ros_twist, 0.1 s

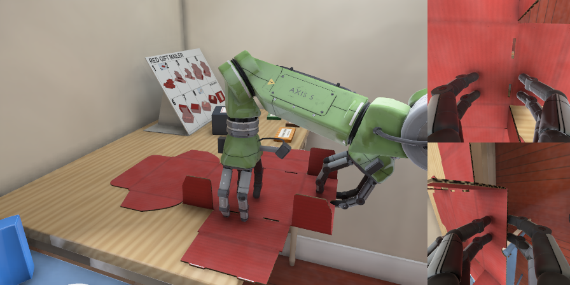R 389 -43 2, 64 1 -77, -77 0 -64, 24, tips 18 -20 146, 18 20 146, -18 21 147, -18 -20 146. L 551 86 18, 1 0 -100, 0 100 0, 70, tips 18 43 147, 18 -43 147, -18 -42 147, -18 43 146. Base. Camera 378 621 357, 37 -86 -35, -92 -39 -3

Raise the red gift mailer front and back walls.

right_twist: {linear: {x: 0.038, y: 0.000, z: 0.058}, angular: {x: 0.00, y: 0.04, z: -0.04}}
right_gripper: {position: 0.025}
right_thumb: {thumb_x: 0.000, thumb_y: 0.000, thumb_z: 0.000}
right_index: {index_x: 0.000, index_y: 0.000, index_z: 0.000}
right_middle: {middle_x: 0.000, middle_y: 0.000, middle_z: 0.000}
right_ring: {ring_x: 0.000, ring_y: 0.000, ring_z: 0.000}
left_twist: {linear: {x: 0.000, y: 0.000, z: 0.000}, angular: {x: 0.00, y: 0.00, z: 0.00}}
left_gripper: {position: 0.074}
left_thumb: {thumb_x: 0.000, thumb_y: 0.000, thumb_z: 0.000}
left_index: {index_x: 0.000, index_y: 0.000, index_z: 0.000}
left_middle: {middle_x: 0.000, middle_y: 0.000, middle_z: 0.000}
left_ring: {ring_x: 0.000, ring_y: 0.000, ring_z: 0.000}
cmd_vel: {linear: {x: 0.000, y: 0.000}, angular: {z: 0.00}}
